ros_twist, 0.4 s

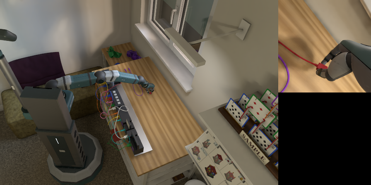R 370 -722 827, -9 -5 -99, 50 -86 0, 6, tips 16 33 124, 15 63 125, 7 45 63. Base. Camera -983 -632 2351, 66 1 -75, 5 -100 4

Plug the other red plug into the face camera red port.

twist: {linear: {x: 0.000, y: 0.000, z: -0.070}, angular: {x: -0.03, y: 0.05, z: 0.06}}
gripper: {position: 0.000}
thumb: {thumb_x: 0.000, thumb_y: -0.007, thumb_z: 0.001}
index: {index_x: -0.001, index_y: 0.008, index_z: 0.002}
middle: {middle_x: 0.000, middle_y: 0.000, middle_z: 0.000}
cmd_vel: {linear: {x: 0.000, y: 0.000}, angular: {z: 0.000}}
